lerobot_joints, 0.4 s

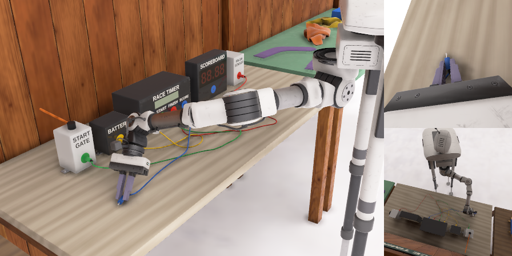R joints -54 98 113 78 118 86 -117, 819 334 18, 5 68 -73, 100 -6 1, 12. Torso joints 586. Base. Camera 318 1332 781, 24 -86 -45, -97 -25 -4
{"j1.pos": -53.6, "j2.pos": 98.0, "j3.pos": 113.5, "j4.pos": 78.4, "j5.pos": 117.8, "j6.pos": 85.5, "j7.pos": -116.8, "grip.pos": 11, "t1.pos": 586.5, "forward.pos": 0.0, "left.pos": 0.0, "turn_left.pos": 0.0}

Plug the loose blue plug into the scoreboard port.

{"j1.pos": -58.8, "j2.pos": 105.3, "j3.pos": 111.3, "j4.pos": 97.0, "j5.pos": 119.0, "j6.pos": 81.7, "j7.pos": -114.5, "grip.pos": 0, "t1.pos": 587.0, "forward.pos": 0.1, "left.pos": -0.1, "turn_left.pos": 0.0}
